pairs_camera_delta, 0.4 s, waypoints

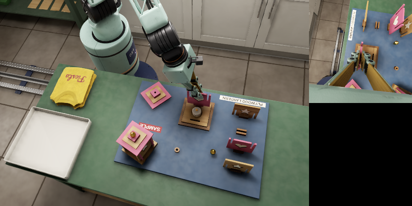R 183 -39 1100, 45 50 74, -28 86 -42, 5. Camera 1103, -13 -47 -87

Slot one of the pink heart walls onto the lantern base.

position x=+2 y=+5 z=+9 rotation rx=+0.0 ry=+0.0 rz=+0.0 grip=-5
